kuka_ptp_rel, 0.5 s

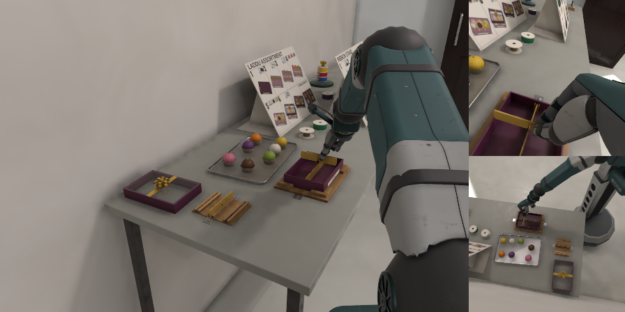R joints 100 62 63 16 41, -34 -757 69, 37 -21 -91, -66 -74 -9, 0, tips 15 37 125, 17 49 125, 6 45 64. Torso joints 643. Base. Camera 234 205 548, 0 -90 -44, -100 1 -3

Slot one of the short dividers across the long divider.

PTP_REL {A1 0.07, A2 3.13, A3 -1.06, A4 -1.99, A5 0.35}
GRIP(0.5)
